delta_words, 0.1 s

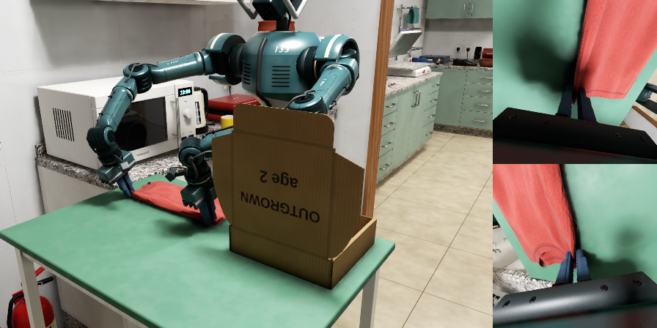R -373 505 1246, 22 93 31, -55 38 -74, 8. L -101 505 1052, 17 96 22, 57 -28 77, 11. Base. Camera 528, 0 32 95, 100 0 0

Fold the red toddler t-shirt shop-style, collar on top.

R left 1 up 1 near 2 tipaway 0 open 8 L left 2 up 1 near 2 tipaway 0 open 5 B500500500
